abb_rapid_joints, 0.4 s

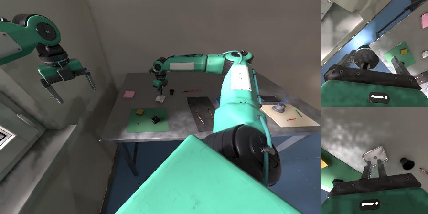R joints 116 70 -124 95 98 -79 12, 566 -503 54, 1 1 -100, 17 -98 -1, 19. L joints 110 5 -89 72 108 -98 68, 604 -72 252, 0 0 -100, 0 -100 0, 110. Torso joints 559. Camera 115 -61 506, 53 -51 -68, -70 -71 0
T_ROB_R: MoveAbsJ [115.8,69.7,-123.6,94.9,98.0,-79.4,11.9], vmax, fine, tool0;
T_ROB_R: g_MoveTo 19.1;
T_ROB_L: MoveAbsJ [109.8,4.8,-89.5,71.8,108.1,-98.0,68.4], vmax, fine, tool0;
T_ROB_L: g_MoveTo 110.0;
Set_torso [559.4];

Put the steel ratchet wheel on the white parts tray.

T_ROB_R: MoveAbsJ [120.1,69.9,-119.4,94.2,99.9,-87.9,11.6], vmax, fine, tool0;
T_ROB_L: MoveAbsJ [109.8,4.8,-89.5,71.7,108.1,-98.0,68.3], vmax, fine, tool0;
